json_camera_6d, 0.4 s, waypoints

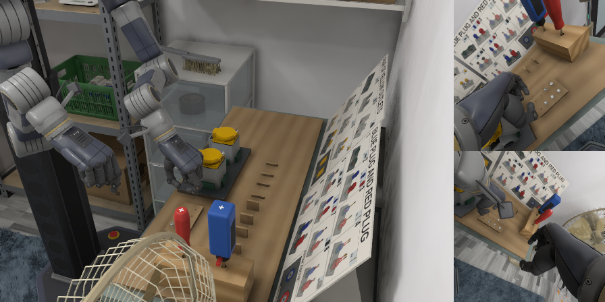R -262 71 891, 1 83 56, 94 17 -28, 26, tips 15 18 124, 15 75 125, 6 43 74, -10 41 66, -21 39 60. L -104 97 1044, 1 83 55, -85 -29 44, 9, tips 18 -30 106, 18 -64 108, 6 -43 74, -10 -41 66, -21 -39 59. Base. Camera 743, -1 -83 -55
{"right": {"position": [-0.262, 0.071, 0.891], "rotation": [0.328, -0.528, 0.783, 0.945, 0.172, -0.279], "gripper": 0.026, "thumb": [0.015, 0.018, 0.124], "index": [0.015, 0.075, 0.125], "middle": [0.006, 0.043, 0.074], "ring": [-0.010, 0.041, 0.066], "little": [-0.021, 0.039, 0.060]}, "left": {"position": [-0.104, 0.097, 1.044], "rotation": [-0.529, 0.475, -0.703, -0.849, -0.287, 0.445], "gripper": 0.009, "thumb": [0.018, -0.030, 0.106], "index": [0.018, -0.064, 0.108], "middle": [0.006, -0.043, 0.074], "ring": [-0.010, -0.041, 0.066], "little": [-0.021, -0.039, 0.059]}, "base": [0.000, 0.000, 0.000]}

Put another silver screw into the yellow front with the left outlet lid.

{"right": {"position": [-0.262, 0.071, 0.891], "rotation": [0.328, -0.528, 0.784, 0.945, 0.172, -0.279], "gripper": 0.026, "thumb": [0.015, 0.018, 0.124], "index": [0.015, 0.075, 0.125], "middle": [0.006, 0.043, 0.074], "ring": [-0.010, 0.041, 0.066], "little": [-0.021, 0.039, 0.060]}, "left": {"position": [-0.112, 0.148, 1.066], "rotation": [-0.483, 0.488, -0.727, -0.875, -0.258, 0.409], "gripper": 0.009, "thumb": [0.018, -0.030, 0.106], "index": [0.018, -0.064, 0.108], "middle": [0.006, -0.043, 0.074], "ring": [-0.010, -0.041, 0.066], "little": [-0.022, -0.039, 0.059]}, "base": [0.000, 0.000, 0.000]}
